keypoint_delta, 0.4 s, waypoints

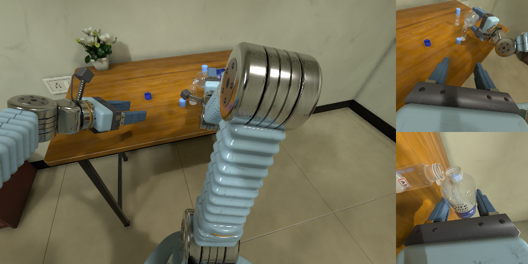R 49 374 648, 3 2 100, 4 -100 2, 61. L -181 343 426, 56 47 68, 78 0 -63, 60. Camera 1161, 0 71 71, 100 0 0

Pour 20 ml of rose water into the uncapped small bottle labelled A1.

R500500500502487501498507499 L501499499498503502498501501
